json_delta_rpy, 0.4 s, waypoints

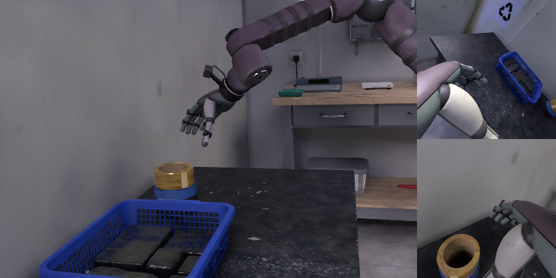R 614 -588 191, 47 -12 -87, -15 -99 5, 114, tips 14 -37 130, 21 122 133, 4 122 132, -13 123 129, -29 123 110. L 523 67 260, 1 -90 -43, -93 -17 33, 114, tips 15 24 137, 21 -109 141, 4 -109 141, -13 -110 136, -28 -111 118. Camera 1127 461 452, -46 -86 -22, -87 48 -6

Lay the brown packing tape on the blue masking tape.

{"right": {"position": {"x": -36.3, "y": 8.6, "z": 22.0}, "rotation": {"roll": 0.3, "pitch": 0.4, "yaw": 0.1}, "thumb": {"thumb_x": 0.6, "thumb_y": -0.3, "thumb_z": -0.2}, "index": {"index_x": -0.1, "index_y": 0.2, "index_z": -0.2}, "middle": {"middle_x": 0.1, "middle_y": 0.2, "middle_z": -0.2}, "ring": {"ring_x": 0.1, "ring_y": 0.1, "ring_z": -0.1}, "little": {"little_x": -0.1, "little_y": 0.3, "little_z": -0.2}}, "left": {"position": {"x": -0.1, "y": 0.4, "z": 0.1}}}
